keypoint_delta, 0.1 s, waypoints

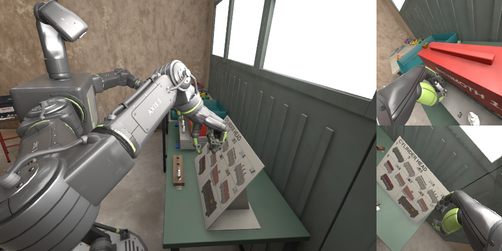R 60 267 452, 0 100 0, 94 1 34, 25, tips 15 27 124, 24 67 126, 6 67 125, -10 40 66, -21 39 60. L -26 481 1200, 26 97 3, -38 13 -92, 5, tips 20 -35 124, 25 -55 125, 5 -54 124, -10 -41 57, -22 -41 51. Base. Camera 1403, 1 40 92, 100 -3 0

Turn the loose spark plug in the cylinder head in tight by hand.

R500500500496499498504499501t500500500i500500500m500501500r500500500l500500500 L500500500502500504498501495t494478491i496512495m501507496r500500500l500500500 B500500501
